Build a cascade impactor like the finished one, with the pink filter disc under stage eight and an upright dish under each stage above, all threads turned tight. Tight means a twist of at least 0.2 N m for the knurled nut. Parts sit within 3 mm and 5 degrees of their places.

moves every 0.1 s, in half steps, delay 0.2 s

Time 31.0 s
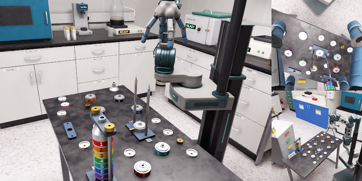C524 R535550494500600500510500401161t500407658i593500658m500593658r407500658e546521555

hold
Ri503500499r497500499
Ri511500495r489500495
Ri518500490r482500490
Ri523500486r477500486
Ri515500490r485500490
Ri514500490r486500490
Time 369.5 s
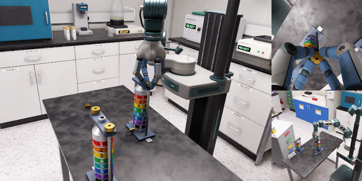C524 R517580444500600500408500460023t500480656i521500657m500522657r479500656e526519516

Rt500491501i509500500r492500501
Ri506500500
Rt500498501
hold
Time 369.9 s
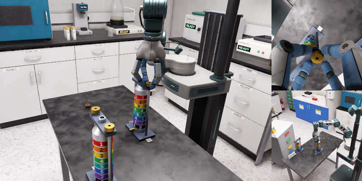C524 R517580444500600500408500461040t500470657i530500657m500530657r471500657e526519516

hold
R498480501500498500500t500502499i498500499m500497499r503500499
R491462505500496500500t500506498i491500497m500491497r509500497
R471460512500484500500t500503499i497500499m500497499r503500499e494492505
R444472524500470500500t500506498i492500497m500492497r508500497
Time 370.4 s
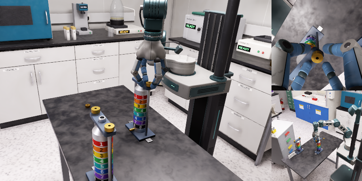C524 R517577445500600500408500460041t500470657i530500657m500530657r471500657e525518516

R424492537500456500500t500497501i504500502m500504502r495500502e479496525
R415512551502446499500e479506534
R417530560502442499500
R421542564500440500500
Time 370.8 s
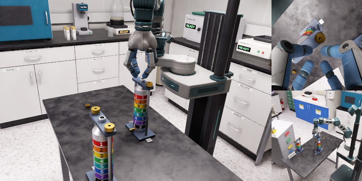C524 R504573451500600500421500438033t500473656i525500656m500525656r475500656e521518521

R425548566500440500500
R430554566500438500500
R432556565500438500500
R429556568500440500500
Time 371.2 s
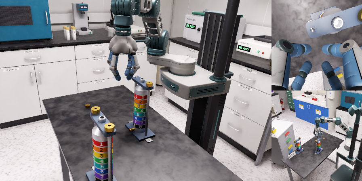C524 R487582464500600500456500410040t500470657i529500657m500529657r471500657e516521531

R430556569500440500500
R430556566500440500500
R430556566500440503500
R430556566500440503500
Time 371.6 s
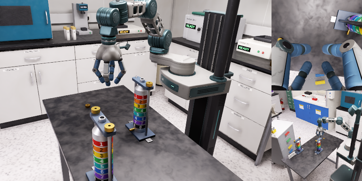C524 R472595479501600500500500400040t500470657i529500657m500529657r471500657e511523539

R432556565500440500500
R431556564500440500500
R433554564498442501500
R439550561500446503500e472532523
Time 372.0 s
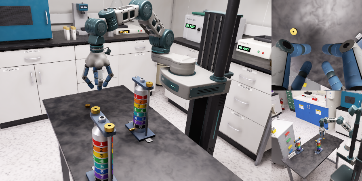C524 R457607493501600500543500410040t500470657i529500657m500529657r471500657e505526544

R451540547501456502500e476534515
R466528531501470502500
R483514514498484501500
hold
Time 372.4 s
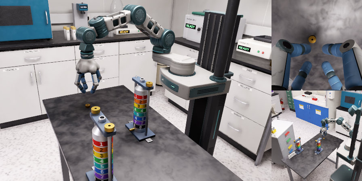C524 R445617504501600500572500431040t500470657i529500657m500529657r471500657e499532548

hold
hold
hold
R498524501
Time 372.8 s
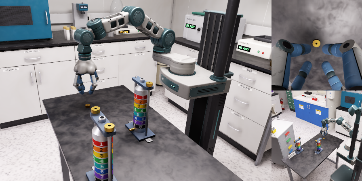C524 R444618506500600500575500434040t500470657i529500657m500529657r471500657e499533548

R498550501
R498568501
R501568502501500502500
R501560502
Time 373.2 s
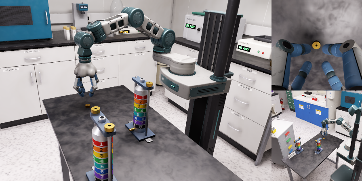C524 R444625506500600500575500434040t500470657i529500657m500529657r471500657e497536547

R500550500
R500536500
R500524500
hold
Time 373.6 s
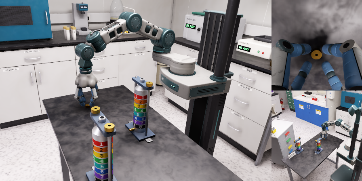C524 R444637506500600500575500434040t500470657i529500657m500529657r471500657e495541545

hold
R500500500
hold
Rt500505500i495500500m500495500r506500500
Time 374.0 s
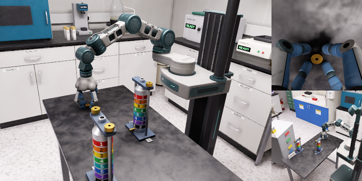C524 R444639506500600500575500434040t500470657i529500657m500529657r471500657e495541545

Rt500503500i498500499m500498499r503500499
Rt500507497i488500495m500488495r512500495
Rt500504500i496500500m500496500r505500500
Ri498500501m500498501r502500501
Ri506500503m500504503r495500503
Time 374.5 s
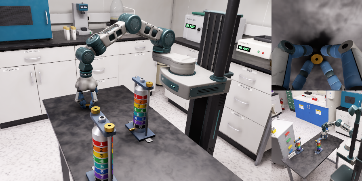C524 R444639506500600500575500434026t500477656i521500655m500521655r479500655e495541545

Rt500503501m500505501r495500501
Rt500501500i499500500m500499500r502500500
Rt500507496i485500494m500486494r515500494
Rt500514492i474500488m500475488r526500487
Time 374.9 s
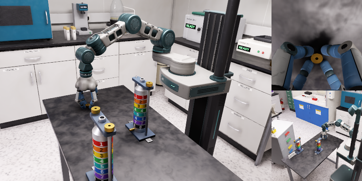C524 R444639506500600500575500434028t500479658i526500657m500525657r475500658e495541545

Rt500517490i472500484m500472484r528500483
Rt500516492i475500486m500474485
Rt500515492r526500485
hold
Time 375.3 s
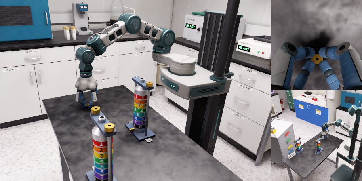C524 R444639506500600500575500434019t500482655i519500656m500520656r482500656e495542545

hold
R500496500
R500490500
R502474499e507494505
R503458497500498500500
R514440491500490500500
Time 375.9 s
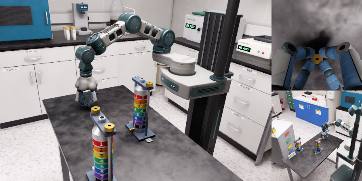C524 R444638506500600500575500434019t500482655i519500656m500520656r482500656e496541546

R526430484502482499500
R541430474502472499500
R551438467500466500500
R553442463499462498500
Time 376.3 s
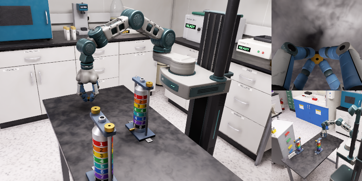C524 R448625503500600501581501441019t500482655i519500656m500520656r482500656e501533546

R554444465500462497500
R553446463502462499500e535478494
R554444465500462500500
R554442465500462500500
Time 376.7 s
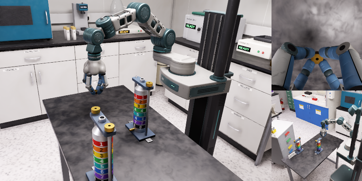C524 R459613496500600500594500466019t500482655i519500656m500520656r482500656e509526545

R554444465502462499500
R554444462502462499500
R554444465500462497500
R554444465499462498500
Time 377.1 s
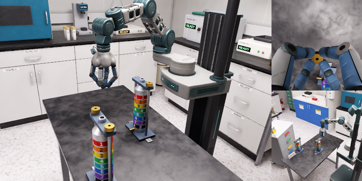C524 R471600488499600500600501494019t500482655i519500656m500520656r482500656e515520544

R553446463500464500500
R554444462502464499500
R554444465502462499500
R553444466500462500500
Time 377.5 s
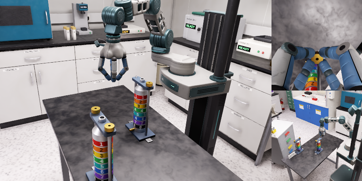C524 R482588480500600500598500522019t500482655i519500656m500520656r482500656e520516542

R554444465500462500500e516492481
R554444462500462500500
R553448463502464499500t500514493i475499485r526499484
R547460469502468499500
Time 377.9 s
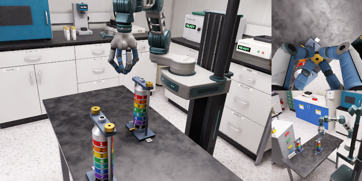C524 R494576473500600500587500548019t500482655i519500656m500520656r482500656e523513538

R538476473500472500500
R527498482500480500500
R515516493500490500500
R506516498
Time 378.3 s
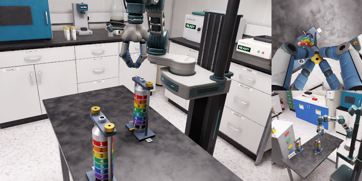C524 R503569466500600500574500567019t500482655i519500656m500520656r482500656e525512535

R502506499
hold
Re490520498
R498500501
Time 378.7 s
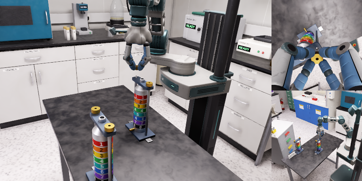C524 R505572466500600500572500569019t500482655i519500656m500520656r482500656e525512534

hold
hold
R498508501i475499485m499474484r526499484
R498516501
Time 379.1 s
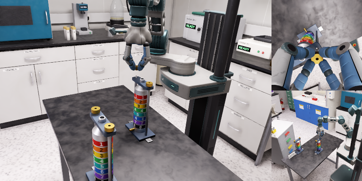C524 R505572466500600500572500569019t500482655i519500656m500520656r482500656e525513535

R498520501
R498520501
R500518500i475499485m499474484r526499484
R500516500i475499485m499474484r526499484
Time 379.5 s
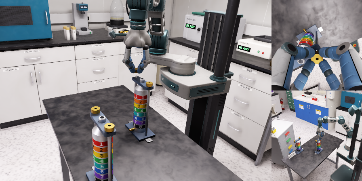C524 R504576466500600500572500569019t500482655i519500656m500520656r482500656e525513535

R500512500i475499485m499474484r526499484
R500510500i475499485m499474484r526499484
R500508500i475499485m499474484r526499484
R500506500i475499485m499474484r526499484
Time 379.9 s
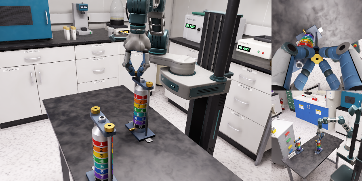C524 R504579466500600500572500569019t500482655i519500656m500520656r482500656e525513535

Ri475499485m499474484r526499484
Ri475498485m499474484r526498484
Rt500514493i475498485m499474484r526498484
Ri475498485m499474484r526498484
R498500501500506500500i475498485m499474484r526498484
R498500501500544500500i475498485m499474484r526498484
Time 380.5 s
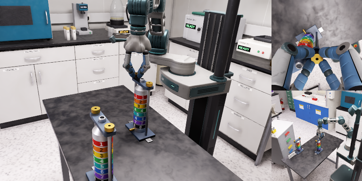C524 R505579466500600500572500569019t500481655i519500656m500519656r481500656e525514535

R498500501500584500500i475498485m499474484r526498484
R498500501500604500500i475498485m499474484r526498484e500506500
R498500501500608500500i475498485m499474484r526498484
R498500501500610500500i475498485m499474484r526498484
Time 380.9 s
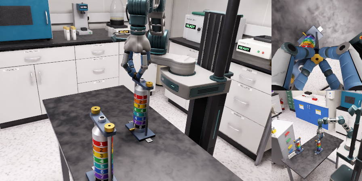C524 R505579466500600500594500535019t500481655i519500656m500519656r481500656e525514535

R500500500500610500500i475498485m499474484r526498484e500506497
R500500500500608500500i475498485m499474484r526498484
R500500500500608500500i475498485m499474484r526498484
R499500498500608500500i475498485m499474484r526498484e500506497
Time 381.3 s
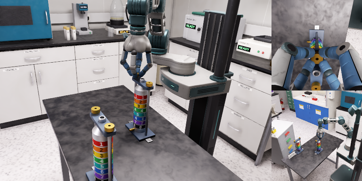C524 R504579466500600500590500457019t500481655i519500656m500519656r482500656e525515535

R499500498500608500500i475498485m499474484r526498484
R499500498500608500500i475498485m499474484r526498484
R499500498500606500500i475498485m499474484r526498484e500506497
R499500498500606500500i475498485m499474484r526498484
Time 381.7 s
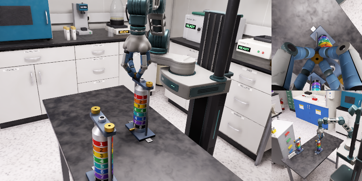C524 R504579466500600500532500405019t500481655i519500656m500519655r482500656e525515535

R499500498500608500500i475498485m499474484r526498484
R499500498500608500500i475498485m499474484r526498484e500506497
R499500498500608500500t500514493i475498485m499474485r526498484
R499500498500608500500i475497485m499475485r526497484
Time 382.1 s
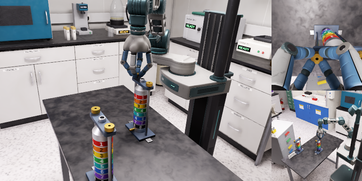C524 R504580466500600500454500411019t500481656i519500656m500519655r482500656e526516535

R499500498500608500500i475497485m499474485r526497484
R499500498500606500500i475497485m499475485r526497484
R499500498500606500500i475497485m499475485r526497484
R497500500500608500500i475497485m499475485r526497484
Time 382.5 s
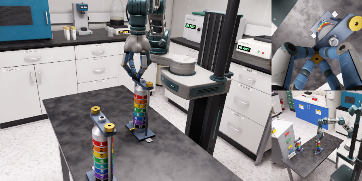C524 R505580466500600500404500471019t500481656i519500656m500519655r482500656e525516535

R497500500498608501500i475497485m499475485r526497484e504506502
R497500500500608500500i475497485m499475485r526497484
R497500500500608500500i475497485m499475485r526497484
R496500498500608500500i475497485m499475485r526497484
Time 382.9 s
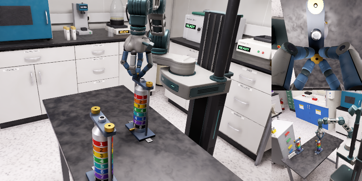C524 R505580466500600500412500548019t500481656i519500656m500519655r481500656e526517535

R497500500500608500500i475497485m499475485r527497483e500506497
R497500500500608500500i475497485m499475485r527497483
R497500500498604501500i475497485m499475485r527497483e503508497
R497500500500586500500i475497485m499475485r527497483e509532495
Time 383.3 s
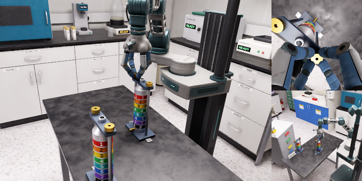C524 R505580466501600500473500596019t500481656i519500655m500519655r481500656e526517535

R497500500500568500500i475497485m499475485r527497483e515548490
R497500500500560500500i475497485m499475485r527497483
R497500500500550500500i475497485m499475485r527497483
R497500500500528500500i475497485m499475485r527497483
